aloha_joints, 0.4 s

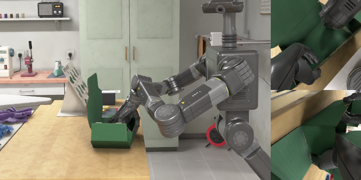R joints 45 47 -59 112 46 -50 -50, 502 -143 22, 70 -15 -70, 1 98 -20, 0, tips 13 42 123, 21 57 125, 4 53 124, -12 49 121, -27 53 109. L joints 61 23 -65 109 49 -95 55, 416 24 59, -27 4 -96, -92 30 27, 18, tips 15 -34 121, 21 -64 123, 4 -70 123, -13 -70 122, -28 -72 109. Torso joints 315. Base. Camera 436 1831 581, -2 -98 -19, -100 2 -1
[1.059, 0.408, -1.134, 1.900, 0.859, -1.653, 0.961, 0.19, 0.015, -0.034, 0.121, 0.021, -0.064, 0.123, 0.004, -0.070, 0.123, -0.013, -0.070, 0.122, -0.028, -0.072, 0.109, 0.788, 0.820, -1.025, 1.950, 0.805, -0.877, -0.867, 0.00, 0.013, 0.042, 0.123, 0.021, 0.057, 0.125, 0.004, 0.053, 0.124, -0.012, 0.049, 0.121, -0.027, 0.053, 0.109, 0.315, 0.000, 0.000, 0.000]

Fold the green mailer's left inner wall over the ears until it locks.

[1.063, 0.400, -1.128, 1.901, 0.873, -1.677, 0.983, 0.13, 0.016, -0.040, 0.119, 0.021, -0.064, 0.123, 0.004, -0.069, 0.123, -0.013, -0.070, 0.122, -0.028, -0.073, 0.109, 0.782, 0.814, -1.035, 1.931, 0.801, -0.874, -0.875, 0.00, 0.014, 0.061, 0.115, 0.020, 0.044, 0.120, 0.004, 0.051, 0.124, -0.012, 0.049, 0.120, -0.028, 0.053, 0.109, 0.314, 0.000, 0.000, 0.001]
